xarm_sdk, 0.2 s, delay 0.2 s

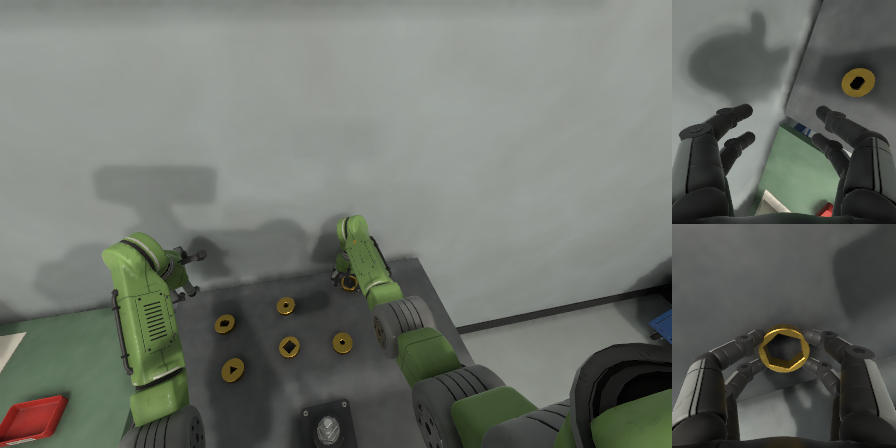R 626 -161 17, 0 0 -100, 35 94 0, 39, tips 19 -27 145, 18 28 145, -18 28 146, -18 -28 145. L 607 302 199, 49 10 -87, -82 -27 -50, 70, tips 18 43 147, 18 -43 146, -18 -43 146, -18 43 146. Base. Camera 116 -15 791, 71 -14 -69, -19 -98 0
right.set_servo_cartesian([626.5, -161.1, 16.5, 179.9, 0.2, 159.5])
right.set_gripper_position(262)
right.move_thumb(19.2, -27.2, 145.4)
right.move_index(18.4, 27.7, 145.5)
right.move_middle(-18.4, 28.0, 145.6)
right.move_ring(-18.4, -27.7, 145.5)
left.set_servo_cartesian([607.4, 302.2, 198.8, -150.1, -3.0, -73.5])
left.set_gripper_position(473)
left.move_thumb(18.4, 43.1, 146.6)
left.move_index(18.4, -43.1, 146.3)
left.move_middle(-18.4, -43.1, 146.3)
left.move_ring(-18.4, 43.1, 146.3)
base.move(0.0, 0.0, 0.0)

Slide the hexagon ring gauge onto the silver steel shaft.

right.set_servo_cartesian([626.5, -161.3, 55.7, 179.9, 0.1, 159.5])
right.set_gripper_position(161)
right.move_thumb(18.3, 3.8, 131.9)
right.move_index(18.4, -16.5, 123.0)
right.move_middle(-18.4, -16.8, 122.9)
right.move_ring(-18.4, 16.2, 122.9)
left.set_servo_cartesian([607.3, 302.3, 198.9, -150.0, -3.0, -73.5])
left.set_gripper_position(476)
left.move_thumb(18.4, 43.9, 146.4)
left.move_index(18.4, -43.3, 146.1)
left.move_middle(-18.4, -43.3, 146.1)
left.move_ring(-18.4, 43.3, 146.1)
base.move(-0.1, 0.0, 0.0)
